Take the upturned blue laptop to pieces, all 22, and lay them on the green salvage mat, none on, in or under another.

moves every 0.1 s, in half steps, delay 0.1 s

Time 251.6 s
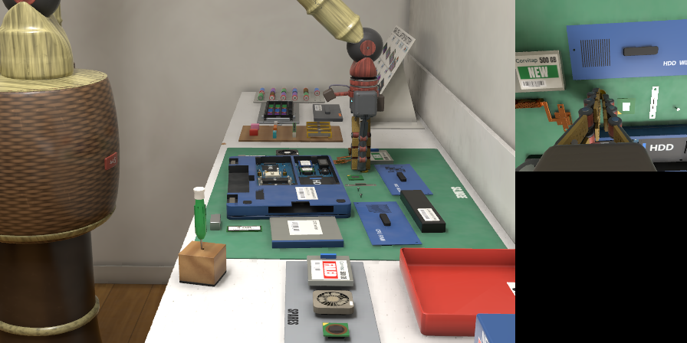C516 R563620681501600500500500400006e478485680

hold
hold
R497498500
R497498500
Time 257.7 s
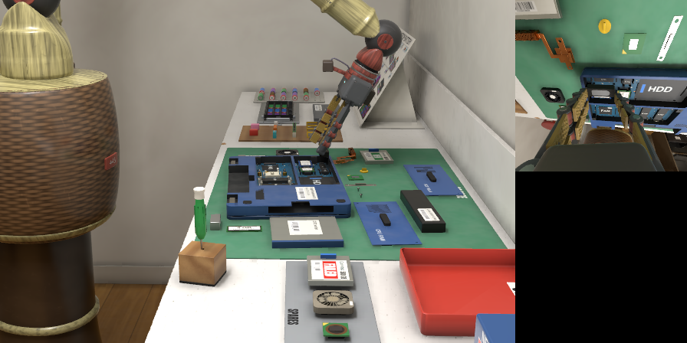C516 R539606683453588510500512401050e481489677

R482480611
R480498621
R484510615
R487526591
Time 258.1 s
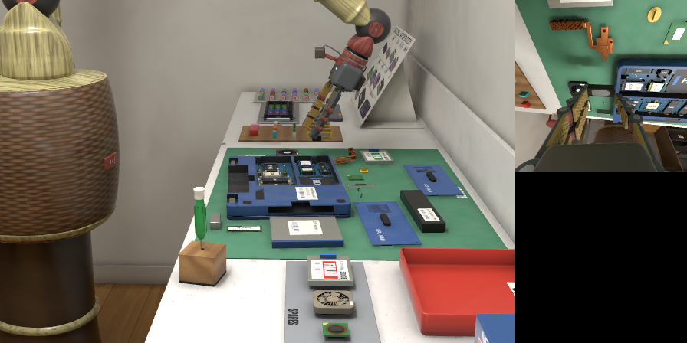C516 R536602704453588509501511401050e479485689

R490538565
R491546532
R495548510
R497540497
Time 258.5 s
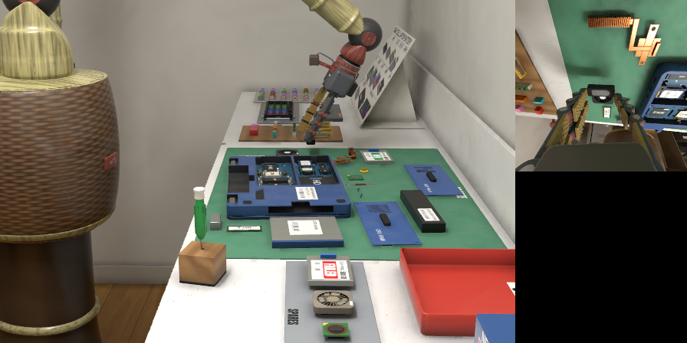C516 R535610720453588509501511401050e479491697

R497528497502502499510
R496514498500502500507
R497504500499500498500
R499498498
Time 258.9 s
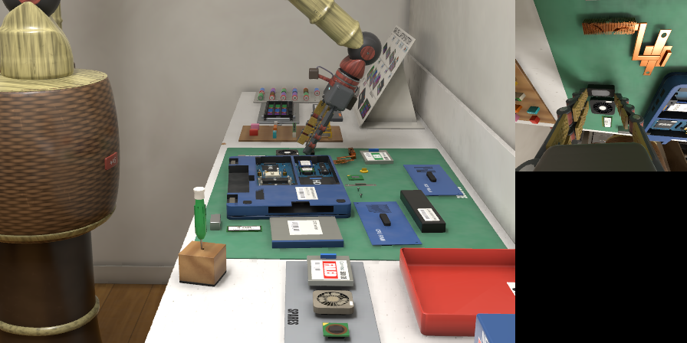C516 R534618720453588510499511401050e480496697

hold
hold
hold
hold
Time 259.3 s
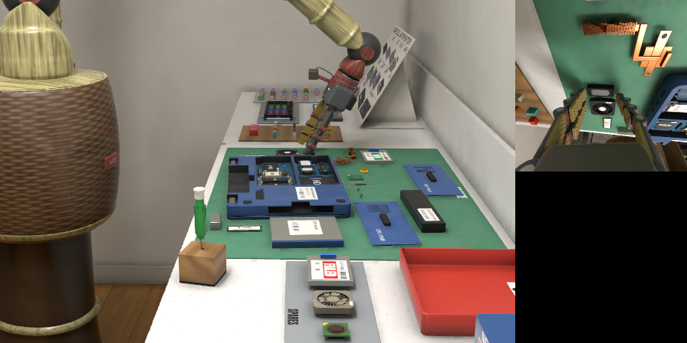C516 R535618720453588510500511401057e480496697

hold
hold
hold
R496494498
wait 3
R497482500
R497468500
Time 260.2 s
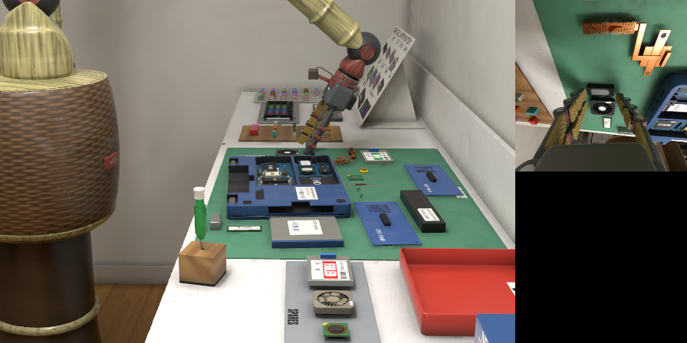C516 R534618719454588510500511401057e480496697

R497452500
R496450495500496500477
R496452483503478497500
R494460468505456493500
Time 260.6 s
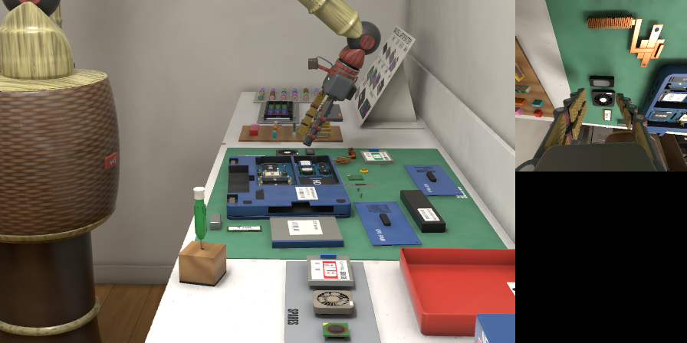C516 R534610719454588509501511401057e479490697

R492470454505442490500
R492478446506436489500
R491486438508432491500
R492490433508430491500
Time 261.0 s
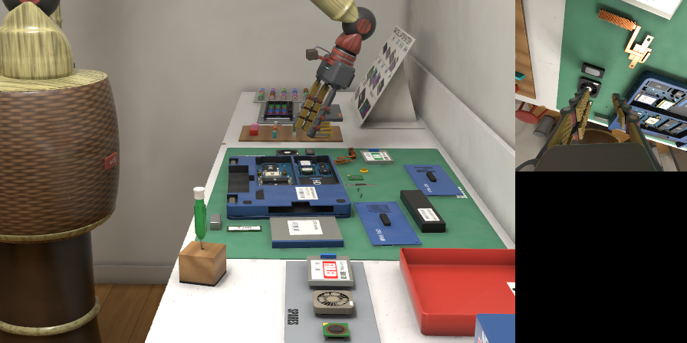C516 R534604711458591496538514409039e476481697

R492494433509430492500
R493496434510430494500
R493500434512430495500
R493504437513432497500
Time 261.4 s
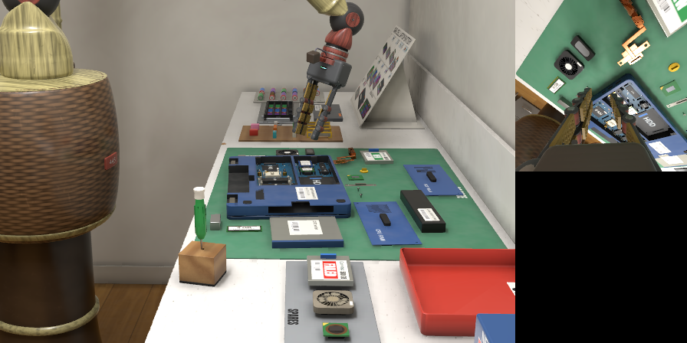C516 R533603698469594484578516440034e471473694

R491512441511436498500
R492514448510440499500
R494518463508450501500
R497516479506464500500
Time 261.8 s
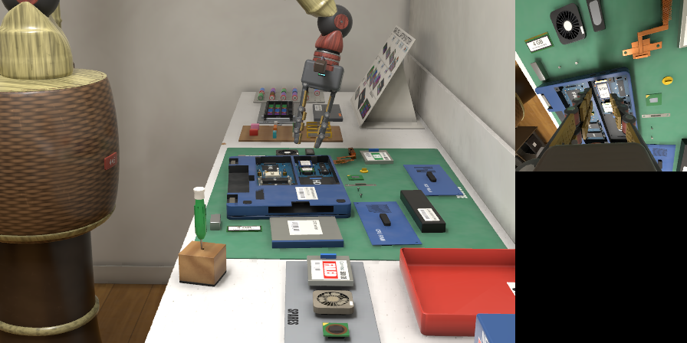C516 R531606685478596480597518483034e469468689

R498510491503482500500
R497502497
hold
R496496498500500500500
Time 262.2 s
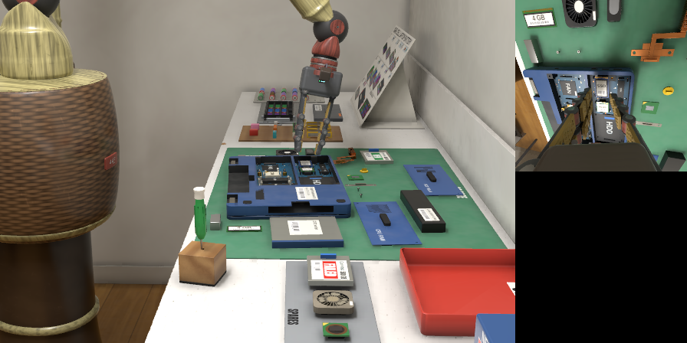C516 R531609683481596480598519500034e469468688

hold
R497498500
R500508500
R500520500
R499524498
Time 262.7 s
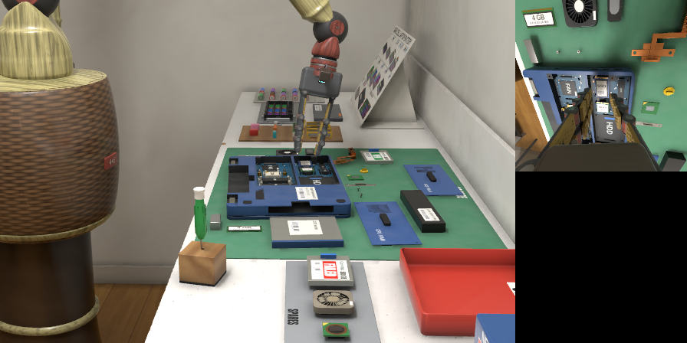C516 R531610683481596480598519500034e469469688

R497520497
R497510497
R496504498
hold
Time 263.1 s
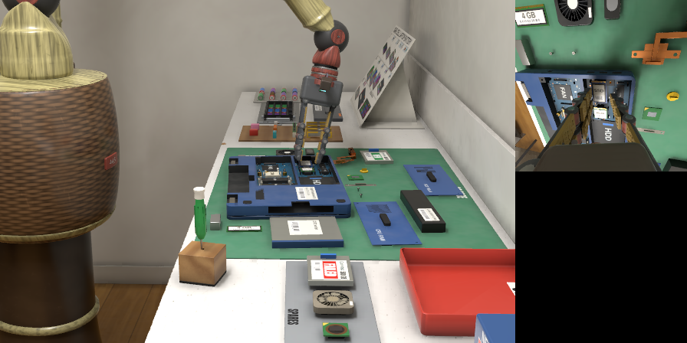C516 R532615683481596480598519500034e471472688

R494496500
R494496500
R493498498
R494500500
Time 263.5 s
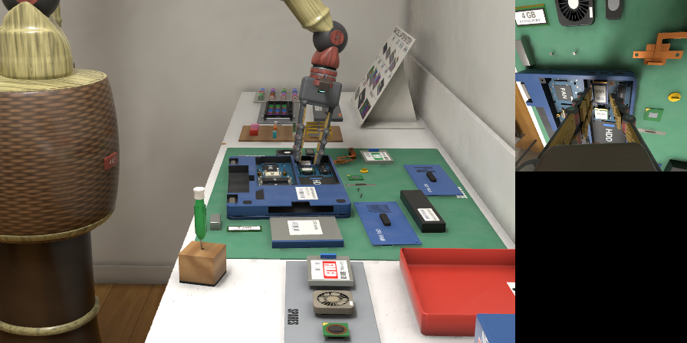C516 R531615683481596480598519500034e470472688

R496502498
R496504498
R496504498
R496502498
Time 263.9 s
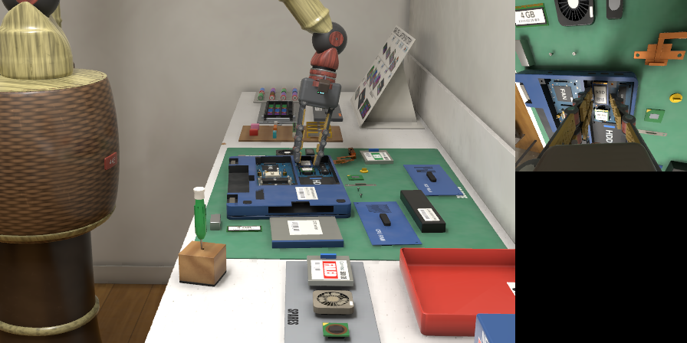C516 R531616683481596480598519500034e471472688

hold
hold
R496502498499500498488
hold
hold
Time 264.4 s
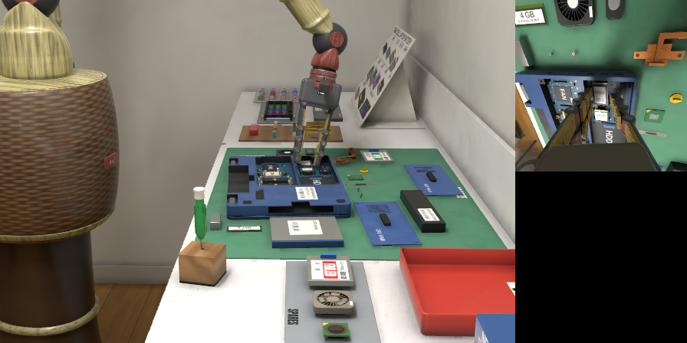C516 R531616683481596480598519500034e471473688

hold
hold
hold
hold
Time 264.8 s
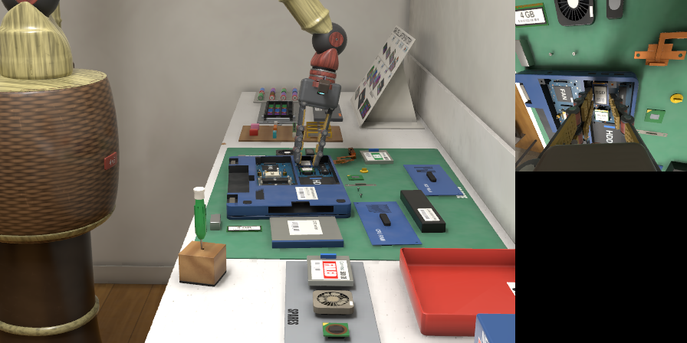C516 R531616683481596480598519500030e471473688

hold
hold
R499500498500500500490
R499498498
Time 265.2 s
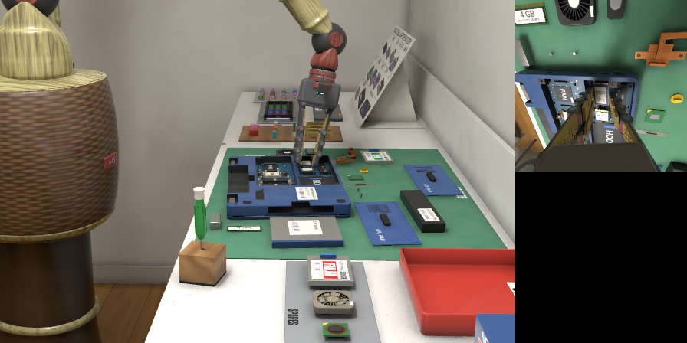C516 R531616683481596479598519501029e471473689

R499492498
R499484498
R499476498
R499476498
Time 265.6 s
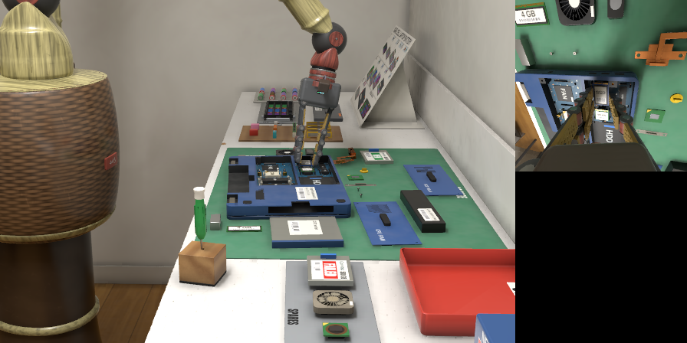C516 R531615683481596479598519501028e470472689

R497488500
hold
hold
hold
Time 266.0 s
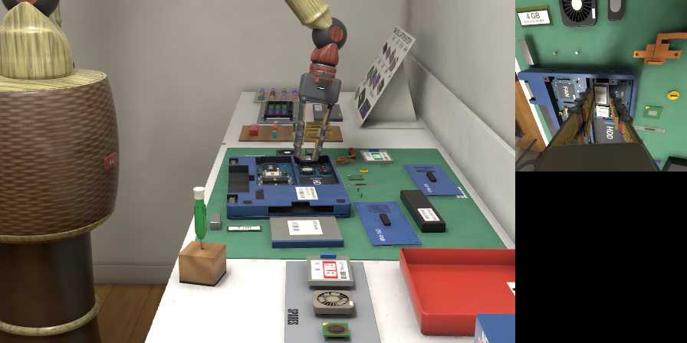C516 R531613683481596479598519500028e470471688

R496484498
R497470500
R500460518500500497500
R503462540500500494500
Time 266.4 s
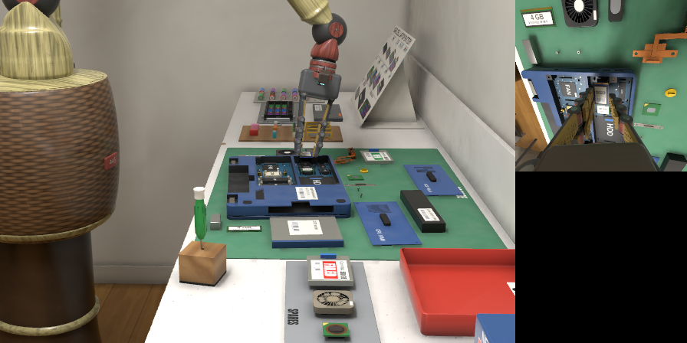C516 R531609683482596479598519501028e469469688

R507476569499500493500
R508496586499502493500
R508518576501502492500
R505534551502500493500
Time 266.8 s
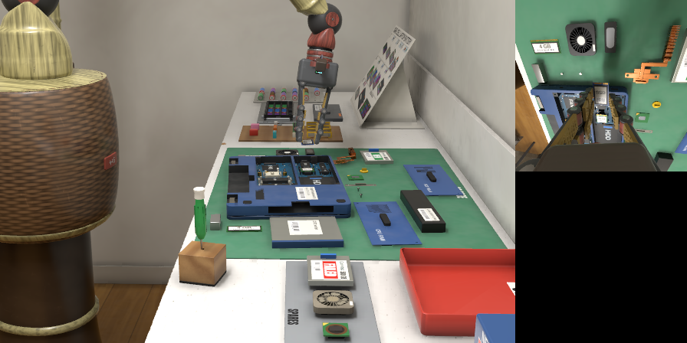C516 R533607698486597479599514500028e466466696

R500544521
R498546504
R497538497
R499526498500500497510
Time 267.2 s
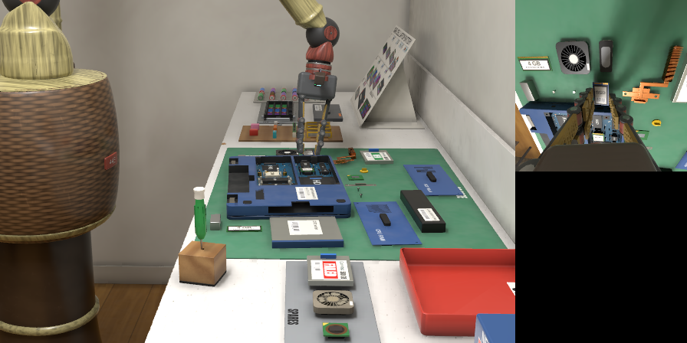C516 R534616703488597479599512500028e469473700

R497514500500500497509
R497504500
Re515510502
hold
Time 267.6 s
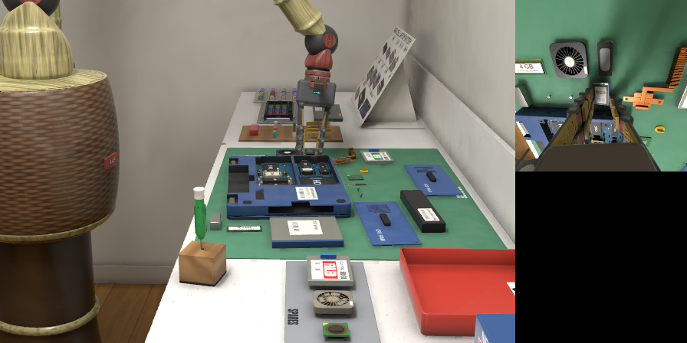C516 R533620703489597479599511500032e470475700

hold
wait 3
R497488500
R497476500
R499464498
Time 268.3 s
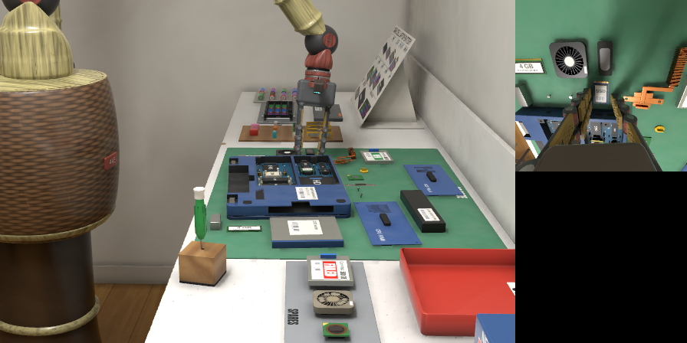C516 R533619703489597479599511500037e470475700

R497458497
R497456497
R497456497498504501496
R498456486494526500500
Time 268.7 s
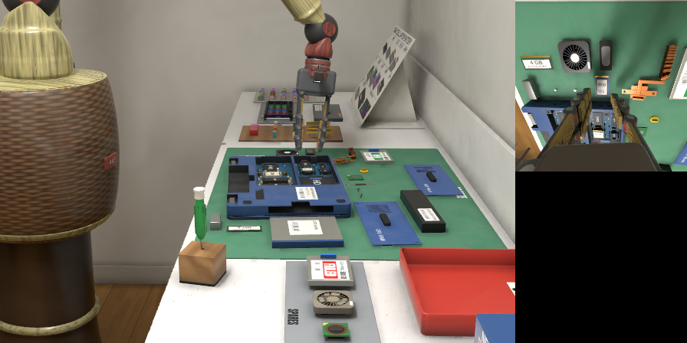C516 R533612703489597480599511500037e467469699

R498456470489550499500
R498464452486566502500
R498474440484572503500
R498484430483576504500
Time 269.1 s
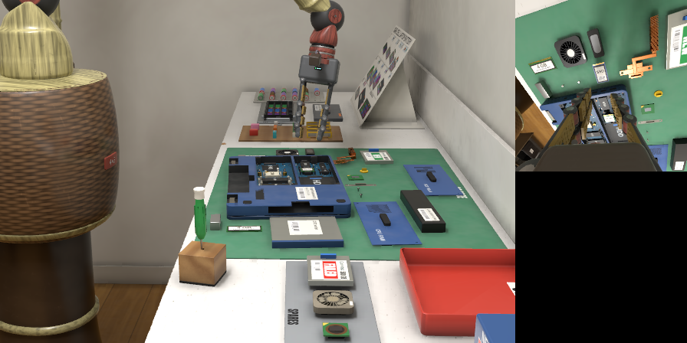C516 R534604697483596477595510469034e467467697

R498488428484578506500
R498496428484578509500
R498500430486578512500
R496508435488574513500
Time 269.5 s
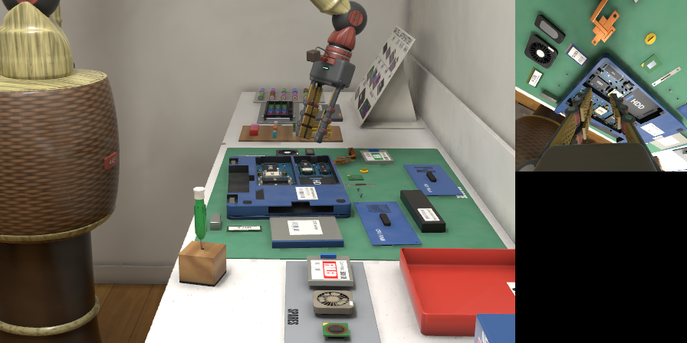C516 R534602683466592481563507423033e473473687

R497514442489568512500
R496520459494554511500
R497520476497540508500
R496512490498522504500
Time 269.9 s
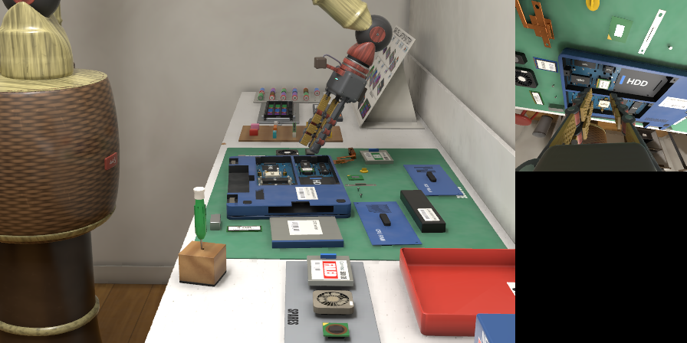C516 R534605671452588495519505402033e479484676

hold
hold
hold
R497516497
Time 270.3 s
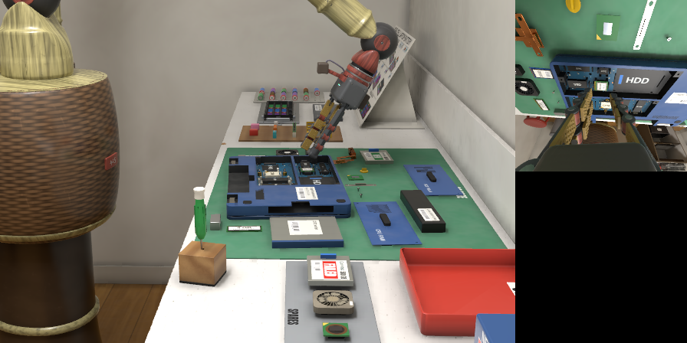C516 R533607670450586499509504400033e480487674

R496532495
R495538497
R499528498
R497518500
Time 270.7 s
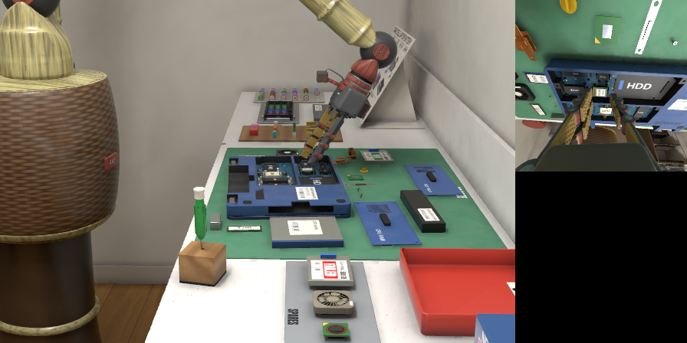C516 R533613669450586499509504400033e481491673

R494508500
hold
hold
R499496498
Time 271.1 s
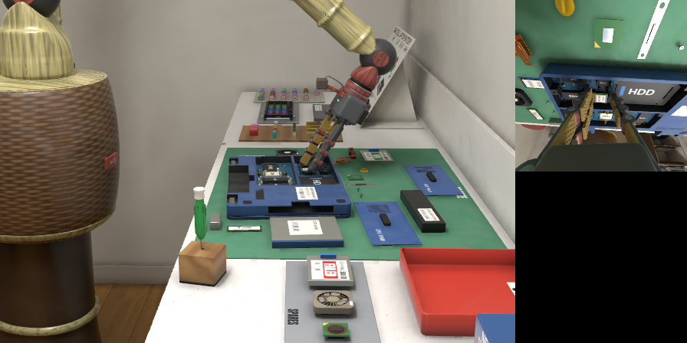C516 R533616670450586499509504401033e482493673

hold
hold
hold
R497496500499500498495
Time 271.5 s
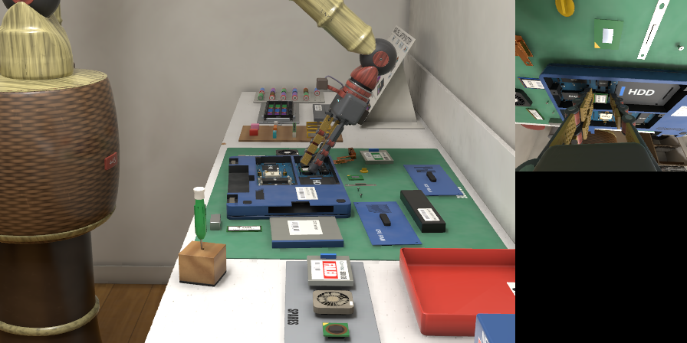C516 R533616670450587499509504401033e482493673

hold
hold
hold
hold
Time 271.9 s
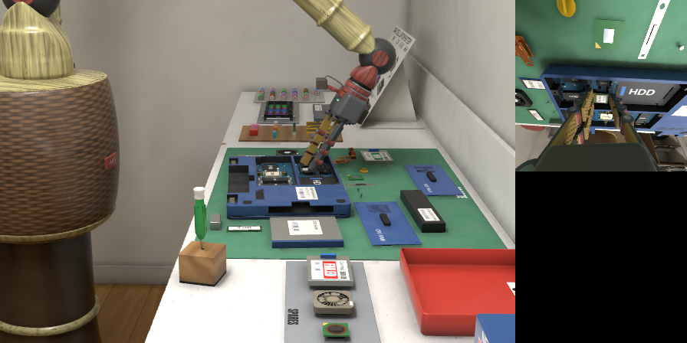C516 R533616670450587499509504400030e481493674

hold
R497496497500500500490
hold
hold
hold
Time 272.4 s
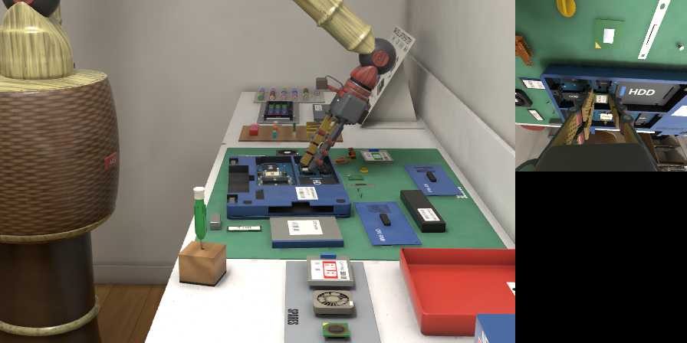C516 R533616670450587499509504400029e481493674

hold
hold
R497494497
R497490497
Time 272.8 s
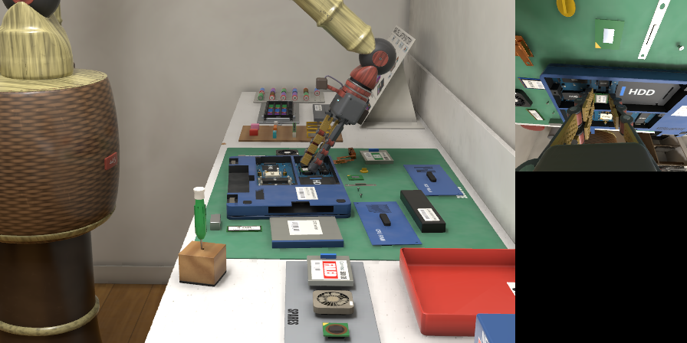C516 R533616670450587499509504400028e482493674

R497484497
R497480497
R496482498
hold
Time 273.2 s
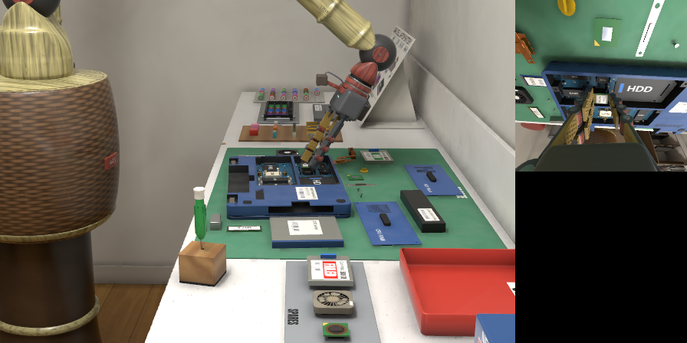C516 R533613669450587499509504400028e481491674

R497494500
hold
hold
R496490498
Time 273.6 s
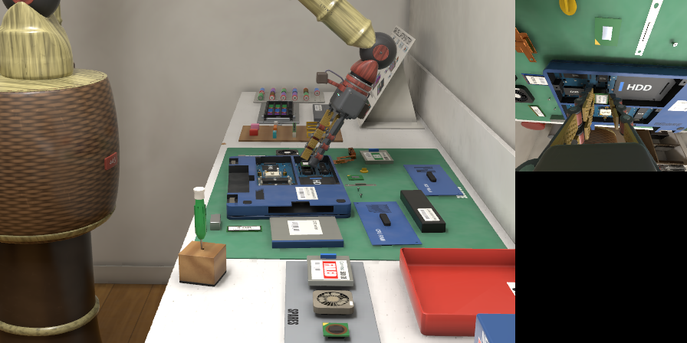C516 R533613670450587499509504400028e481491674

R496482498
R496476498
R498472501
R512466508502500496500
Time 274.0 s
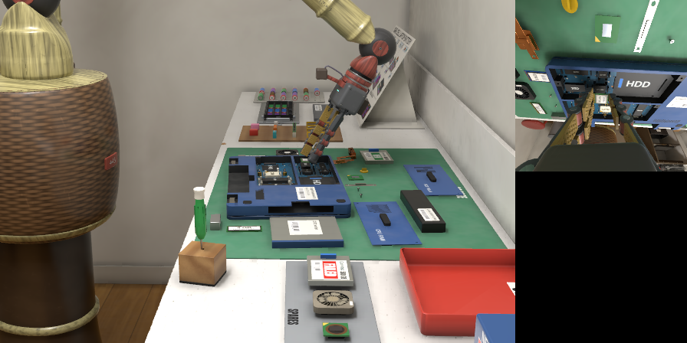C516 R533610669450587499509504400028e480489674

R527462519503500492500
R550468533504500486500
R567480543504500483500
R575500549504502483500
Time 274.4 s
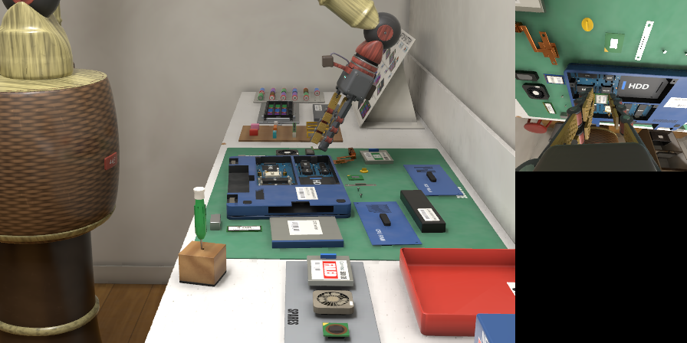C516 R541603675457590500509505401028e480486675

R570518547504502483500
R554532535504502483500
R534540524504502486500
R514546509502502490500
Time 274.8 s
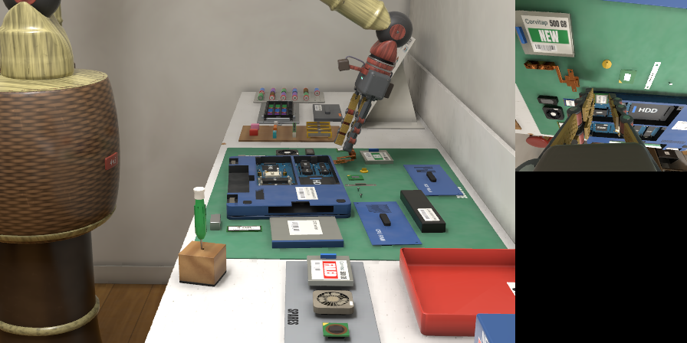C516 R555608683466594503509506401028e483494679

R501546502
R496540498
R496528498502500499510
R497516497502500499507
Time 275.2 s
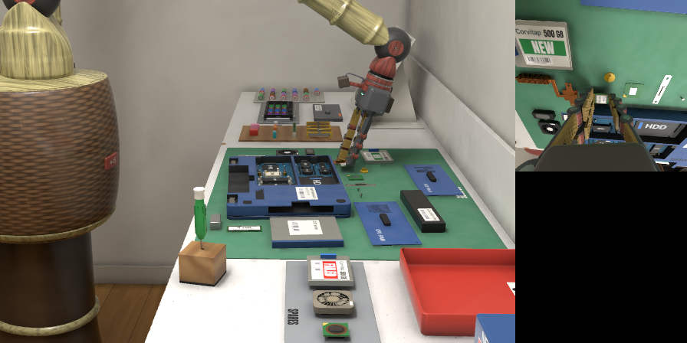C516 R556618684469595504508507401028e484501680

R497506497
R496498498
hold
hold
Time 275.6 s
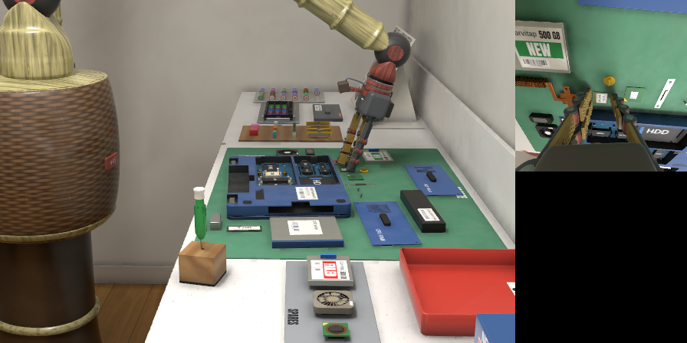C516 R556620684469595504509507401036e484503680

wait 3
R496486498
R496476498
R497464500
R496460498
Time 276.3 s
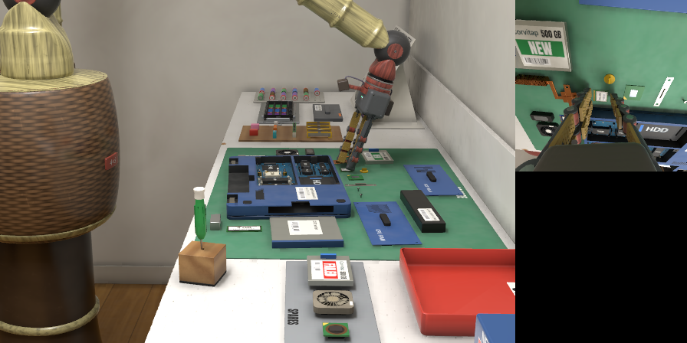C516 R556618684469595504509507401036e484501680

R497456500
R496452498500500500540
R490434495499500496540
R484412490499500493540
